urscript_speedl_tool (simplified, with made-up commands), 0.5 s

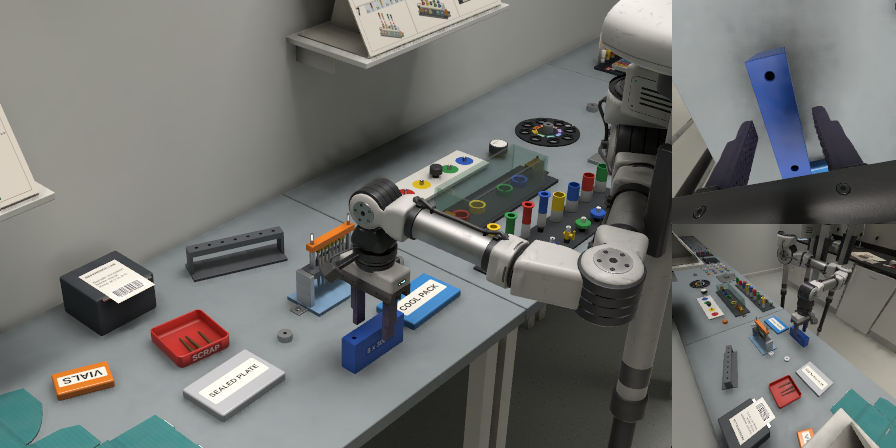R 56 976 1332, 0 100 0, -73 0 69, 52. Base. Camera 1038, 0 51 86, 100 0 0

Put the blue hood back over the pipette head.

speedl(in_tool([-0.001, 0.000, 0.018, 0.00, 0.00, 0.00]), a=5)
rq_move(134)
set_base([0.000, 0.000, 0.000])
